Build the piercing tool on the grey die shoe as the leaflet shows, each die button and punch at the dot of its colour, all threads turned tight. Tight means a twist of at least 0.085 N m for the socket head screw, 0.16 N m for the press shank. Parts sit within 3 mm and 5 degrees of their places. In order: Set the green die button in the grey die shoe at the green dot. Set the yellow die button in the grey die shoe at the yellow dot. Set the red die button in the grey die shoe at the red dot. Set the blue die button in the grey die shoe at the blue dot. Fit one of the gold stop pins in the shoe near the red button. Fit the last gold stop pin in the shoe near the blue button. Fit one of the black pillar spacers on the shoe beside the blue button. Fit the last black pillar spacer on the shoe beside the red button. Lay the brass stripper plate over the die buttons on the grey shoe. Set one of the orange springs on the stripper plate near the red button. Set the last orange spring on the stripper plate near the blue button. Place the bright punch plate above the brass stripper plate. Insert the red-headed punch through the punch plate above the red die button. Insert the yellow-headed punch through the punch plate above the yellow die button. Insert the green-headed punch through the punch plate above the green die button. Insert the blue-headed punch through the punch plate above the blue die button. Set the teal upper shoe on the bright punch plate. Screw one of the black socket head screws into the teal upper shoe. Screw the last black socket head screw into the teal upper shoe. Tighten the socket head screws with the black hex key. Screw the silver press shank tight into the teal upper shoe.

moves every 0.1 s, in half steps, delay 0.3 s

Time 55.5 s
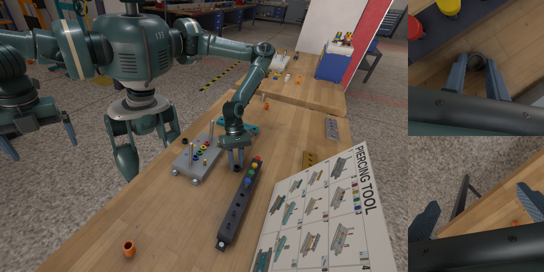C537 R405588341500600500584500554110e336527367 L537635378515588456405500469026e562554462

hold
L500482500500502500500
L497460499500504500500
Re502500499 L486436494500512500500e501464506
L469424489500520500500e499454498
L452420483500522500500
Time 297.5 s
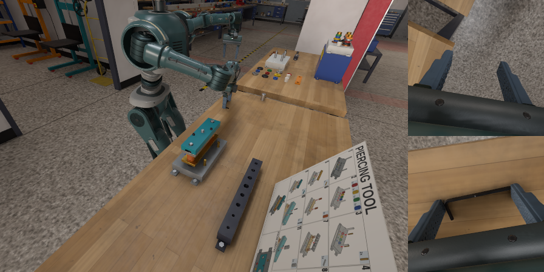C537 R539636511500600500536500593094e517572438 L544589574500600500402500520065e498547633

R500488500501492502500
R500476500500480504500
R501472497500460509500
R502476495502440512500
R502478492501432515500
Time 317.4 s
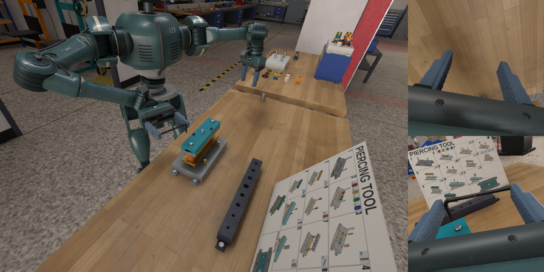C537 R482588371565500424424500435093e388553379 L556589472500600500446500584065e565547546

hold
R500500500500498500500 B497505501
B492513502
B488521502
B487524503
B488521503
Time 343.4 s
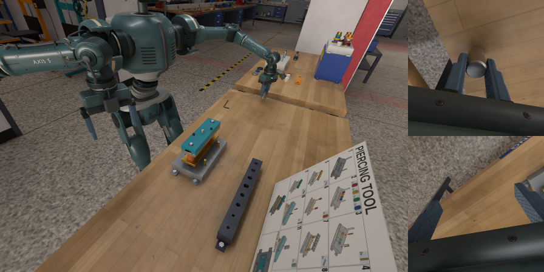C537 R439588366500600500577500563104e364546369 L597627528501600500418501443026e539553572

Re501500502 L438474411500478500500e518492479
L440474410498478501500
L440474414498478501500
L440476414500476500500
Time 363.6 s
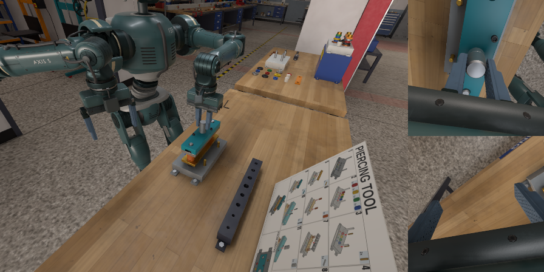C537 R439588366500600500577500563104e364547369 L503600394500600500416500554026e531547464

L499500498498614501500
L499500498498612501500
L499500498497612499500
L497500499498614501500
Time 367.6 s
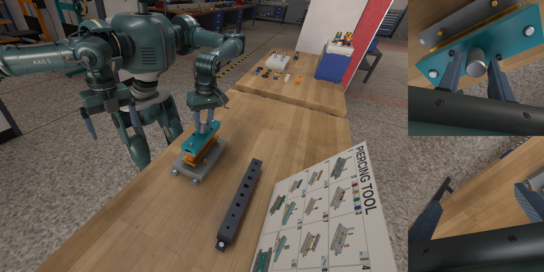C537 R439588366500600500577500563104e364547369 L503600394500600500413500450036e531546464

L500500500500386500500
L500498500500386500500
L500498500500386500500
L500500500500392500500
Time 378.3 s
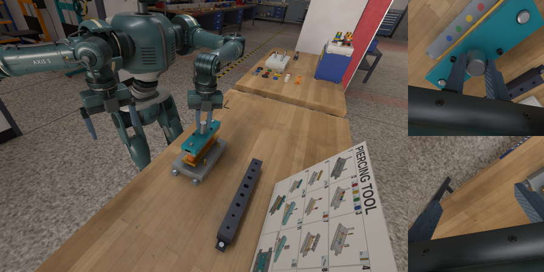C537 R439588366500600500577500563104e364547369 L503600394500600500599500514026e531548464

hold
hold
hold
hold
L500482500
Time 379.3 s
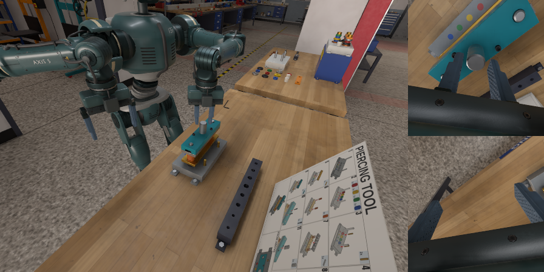C537 R439588366500600500577500563104e364547369 L503595394500600500599500514036e531546464

L538452579
L539456581
L538460579
L535468574
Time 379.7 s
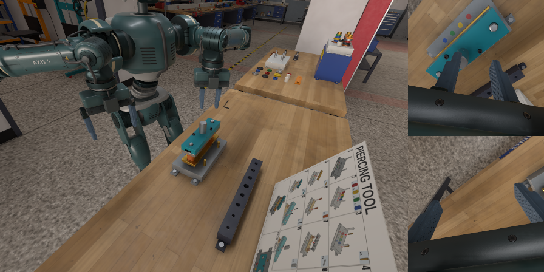C537 R439588366500600500577500563104e364547369 L508584405500600499599500514045e538541472

L526486556
L517500536
L509504516
hold
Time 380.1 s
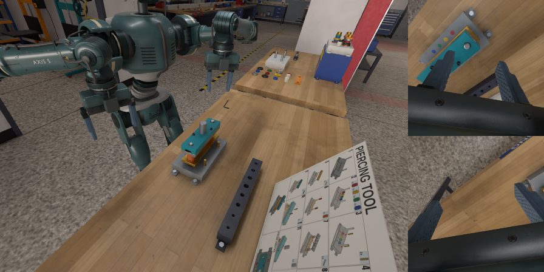C537 R439588366500600500577500563104e364547369 L516576421500600499599500514060e547537487

hold
hold
hold
hold
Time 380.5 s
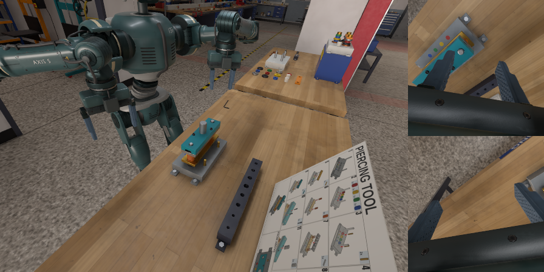C537 R439588366500600500577500563104e364547369 L518577424500600499599500514060e550538492

hold
hold
hold
hold
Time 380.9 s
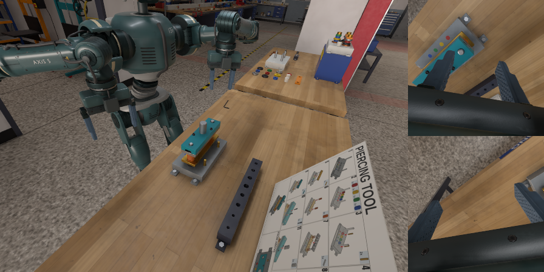C537 R439588366500600500577500563104e364547369 L518577424500600500599500514060e550538491

hold
hold
hold
hold
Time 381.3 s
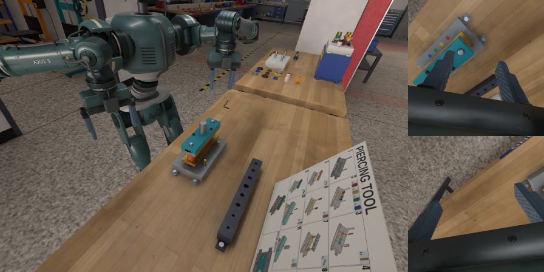C537 R439588366500600500577500563104e364547369 L518577424500600500599500514060e550538491

done
